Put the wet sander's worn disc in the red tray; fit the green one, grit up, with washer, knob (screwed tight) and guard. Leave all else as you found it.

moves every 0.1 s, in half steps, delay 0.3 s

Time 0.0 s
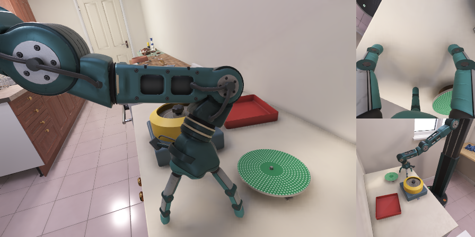C527 R501586320500600500587500550148t500416653i573542653m427542653e455505318

hold
R500500498500490500500
R502498494500476500500
R502498492500466500500
R500498492500462500500
R498496492500462500500
R498496492500464500500
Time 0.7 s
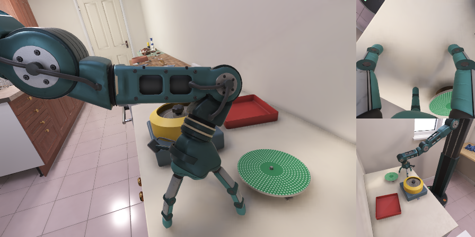C527 R501586320500600500580500559148t500416653i573542653m427542653e454507318

R501492486500464500500
R505484474500464498500
R504478470500464500500
R503472474500464500500
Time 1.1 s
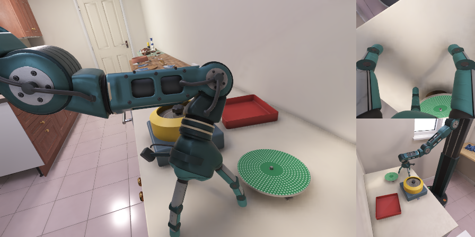C527 R501585318500600500561500580148t500416653i573542653m427542653e449512318

R503466484498464500500
R500462494498462500500
R500454506500462500500
R499446516500464500500
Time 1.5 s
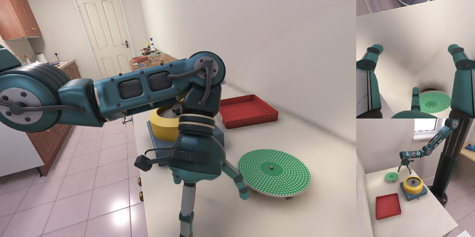C527 R502579312500600501537499593148t500416653i573542653m427542653e444518316

R499440518500464500500
R501434516500464500500
R504430508500464500500
R506428500500462500500
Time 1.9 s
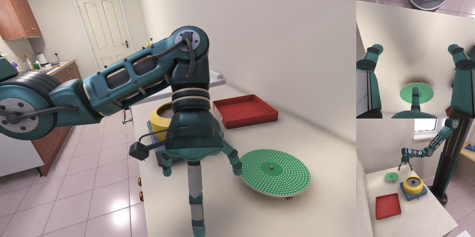C527 R502569314500600500510500600148t500416653i573542653m427542653e440521317

R511434487500462500500
R518444471500464500500
R520462463500464500500
R520480459500464500500
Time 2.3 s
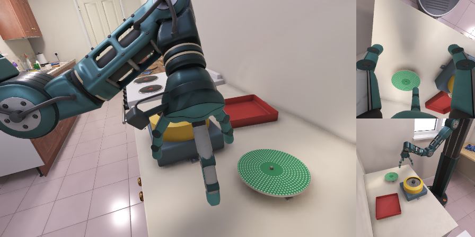C527 R503553315500600500482500598148t500416653i573542653m427542653e440521318

R516498467500462500500
R509510480500462500500
R503512490500474500500
hold
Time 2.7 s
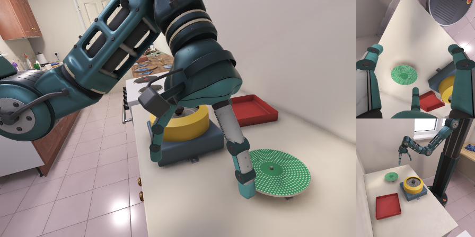C527 R507546307500600500456500590148t500416653i573542653m427542653e442520314

R500500500500498500500
hold
hold
B500500504
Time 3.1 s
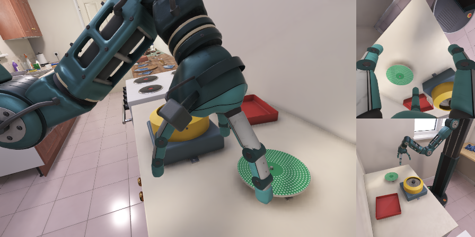C527 R508548305500600500442500581148t500416653i573542653m427542653e440522312

B500500515
B500500530
R500500504 B500500544
B500500556
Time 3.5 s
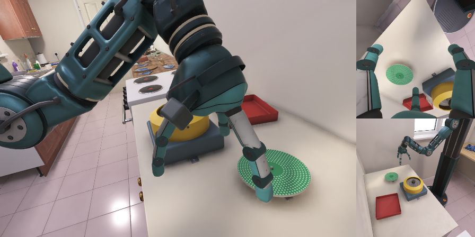C527 R508548306500600500441499581148t500416653i573542653m427542653e440522312

R498500504 B500500565
R498500502 B500500571
B500500573
B500500572
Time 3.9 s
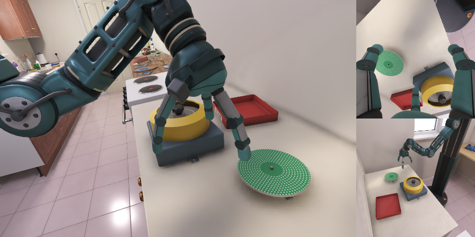C527 R505548326500600501430499572148t500416653i573542653m427542653e437522321

R500500500 B500500569
B500500563
B500500553
B500500541
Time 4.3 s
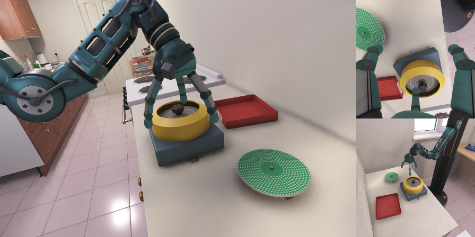C527 R495548354500600500417500555148t500416653i573542653m427542653e430522335

B500500527
R502500496 B500500512
B507500502
R502500496 B521500499
